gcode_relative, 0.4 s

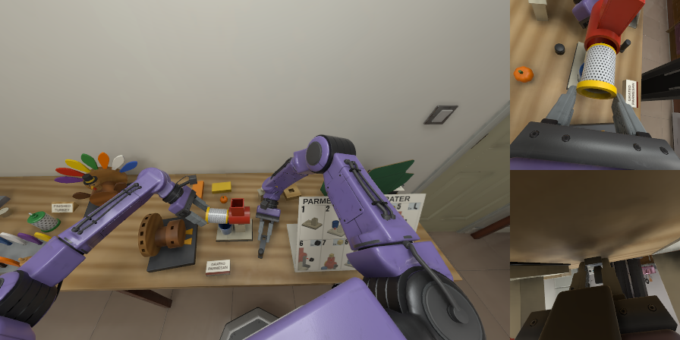R 379 -176 870, -66 48 -58, -59 -81 0, 24. L 501 18 980, -35 -52 -78, -92 35 18, 59. Base. Camera 125 -31 1548, 65 -27 -71, -38 -92 0

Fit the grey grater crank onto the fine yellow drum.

T1 G91 G1 X0.0 Y0.0 Z0.0 A0.0 B0.0 C0.0 S0.0
T2 G91 G1 X-1.4 Y-5.3 Z1.4 A-0.4 B0.2 C0.0 S49.1
